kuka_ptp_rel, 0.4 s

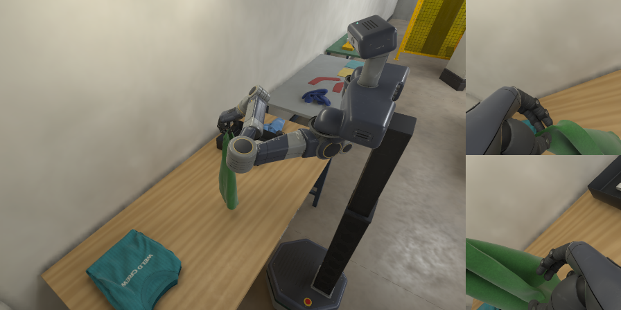R joints 70 4 -125 100 -39 -43 142, 428 122 1133, 41 86 -29, 82 -49 -31, 36, tips 15 21 124, 24 72 125, 6 72 125, -10 40 66, -22 39 60. L joints 48 93 -76 113 57 -96 80, 498 199 1327, 8 3 -100, -94 -34 -8, 4, tips 12 -40 122, 23 -60 125, 6 -58 125, -10 -43 56, -22 -42 51. Torso joints 836. Base. Camera -59 973 1987, 43 -63 -64, -83 -56 0

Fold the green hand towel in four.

R: PTP_REL {A1 1.90, A2 -9.25, A3 3.98, A4 -6.34, A5 -2.03, A6 5.28, A7 -6.61}
L: PTP_REL {A1 -0.14, A2 0.02, A3 -0.04, A4 -0.10, A5 -0.01, A6 -0.02, A7 0.03}
L: GRIP(0.0)
